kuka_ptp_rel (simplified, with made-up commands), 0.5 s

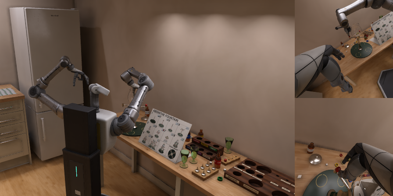R joints 124 32 -97 64 -88 103 -77, 665 -33 1078, 3 -3 -100, 58 -82 4, 14, tips 15 29 134, 16 72 135, 7 46 80, -11 44 71. L joints 14 106 51 115 138 -95 27, 343 353 1223, -9 -15 -98, -85 53 0, 99, tips 9 6 133, 26 -109 135, 7 -109 135, -11 -44 72. Torso joints 551. Base. Camera -1350 -1042 1782, 87 39 -30, 42 -91 3

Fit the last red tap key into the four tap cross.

R: PTP_REL {A1 -2.01, A2 6.84, A3 -1.25, A4 2.23, A5 -2.64, A6 -2.85, A7 -4.39}
R: GRIP(13.9)
L: PTP_REL {A1 -0.03, A2 0.05, A3 -0.04, A4 -0.02, A5 0.00, A6 0.05, A7 -0.04}
L: GRIP(99.5)
